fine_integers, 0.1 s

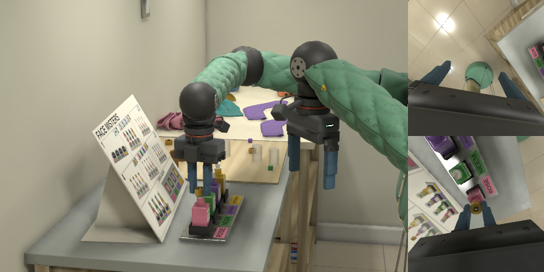R 652 301 116, 0 0 -100, -95 31 0, 25. L 395 518 236, 0 0 -100, 57 -82 0, 110. Camera 370 1767 642, 18 -95 -26, -98 -18 -1
65237,30101,11637,18442,-25402,65,2497,39498,51770,23554,-30001,-9319,-10,11000

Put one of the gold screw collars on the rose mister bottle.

65290,30068,10985,18433,-25407,59,45,39468,51772,23561,-30005,-9311,-12,11000
